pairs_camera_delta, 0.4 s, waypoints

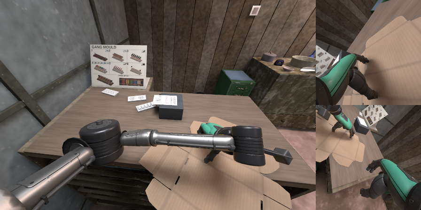R 518 81 330, 2 77 63, -63 -48 61, 61, tips 15 8 124, 24 84 125, 7 85 125, -10 40 66, -22 39 59. L 185 152 439, -16 71 69, -24 65 -72, 96, tips 10 11 122, 23 -100 126, 6 -106 125, -10 -40 66, -22 -39 59. Base. Head 6 32. Camera 423, -1 -78 -63

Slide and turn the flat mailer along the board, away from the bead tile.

R: position x=+1 y=+1 z=+2 rotation rx=-0.1 ry=-0.1 rz=+0.1 grip=+1 thumb thumb_x=+0 thumb_y=-1 thumb_z=+0 index index_x=+0 index_y=-1 index_z=+0 middle middle_x=+0 middle_y=+0 middle_z=+0 ring ring_x=+0 ring_y=+0 ring_z=-1 little little_x=+0 little_y=+0 little_z=+0 | L: position x=+40 y=+7 z=+4 rotation rx=-0.8 ry=-11.1 rz=-8.5 grip=-13 thumb thumb_x=+11 thumb_y=-2 thumb_z=+1 index index_x=+1 index_y=+8 index_z=+2 middle middle_x=+0 middle_y=+0 middle_z=+0 ring ring_x=+0 ring_y=+0 ring_z=+0 little little_x=+0 little_y=+0 little_z=+0 | base forward=+0 left=+0 turn_left=+0.0 | head pan=-0.1 tilt=+0.0
